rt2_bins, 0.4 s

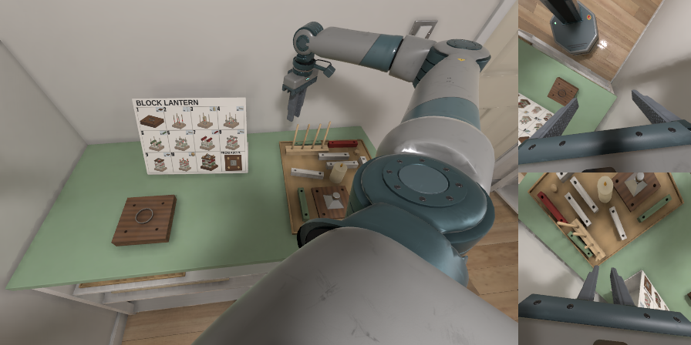R 485 -634 1000, 4 1 -100, 0 100 1, 28. L 561 289 1241, 0 0 -100, 0 100 0, 128. Base. Head -46 50. Camera 108 -57 1485, 44 -46 -77, -72 -70 0

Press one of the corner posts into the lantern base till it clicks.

0 125 120 123 128 128 128 200 128 128 128 128 128 128 0 128 128 128 128 128
